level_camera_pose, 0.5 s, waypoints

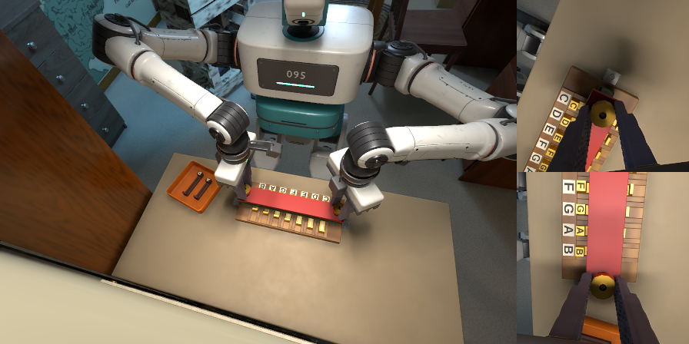R -82 616 325, 0 100 0, -34 0 -94, 30. L 157 616 262, 0 100 0, 34 0 -94, 30. Base. Camera 715, -6 85 52, 100 7 0
R479654331500600500466500406030 L539654315500600500534500406030 B500500500

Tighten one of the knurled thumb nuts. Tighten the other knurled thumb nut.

R479654331500600500465500406041 L539654315500600500534500406041
